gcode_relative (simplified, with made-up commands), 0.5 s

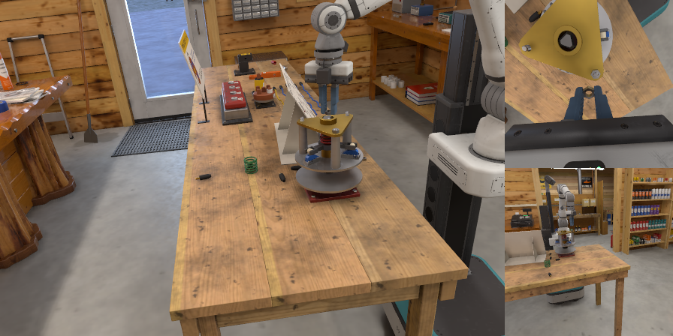R 105 -514 285, 1 0 -100, 52 85 0, 16. Base. Camera 1104 -730 638, -89 0 -45, 5 99 -9

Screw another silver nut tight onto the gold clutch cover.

G91 G1 X-83.3 Y50.2 Z-16.7 A-0.1 B0.0 C4.5 S0.3
